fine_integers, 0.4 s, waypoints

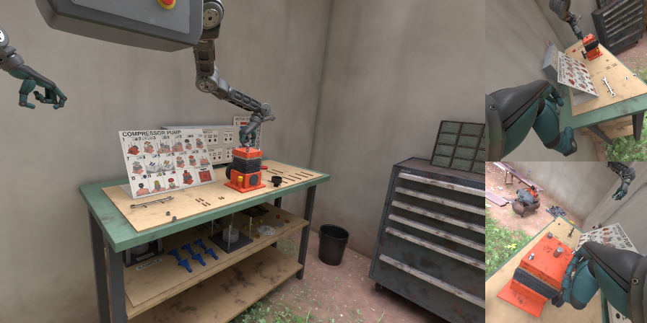R 199 -632 199, -1 -1 -100, 1 100 -1, 3, tips 17 34 106, 18 58 107, 6 45 62, -10 43 56. L 341 160 361, -1 0 -100, -26 97 0, 30, tips 15 -16 107, 16 -78 108, 6 -44 74, -10 -40 66. Base. Camera -677 209 425, 71 -66 -24, -67 -74 6
19861,-63163,19912,-108,-31348,158,268,1723,3386,10610,1834,5831,10735,647,4477,6233,-987,4281,5561,34068,15956,36093,4110,-31089,10,2967,1539,-1629,10692,1608,-7816,10766,616,-4377,7397,-1017,-4000,6566,0,0,0

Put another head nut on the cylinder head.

19812,-63307,19882,-333,-31329,151,451,1739,3178,10593,1837,6017,10733,645,4479,6225,-985,4285,5554,34036,15929,36184,4056,-31060,35,3015,1504,-1621,10690,1617,-7763,10759,618,-4400,7391,-1020,-4043,6512,-1,-45,2
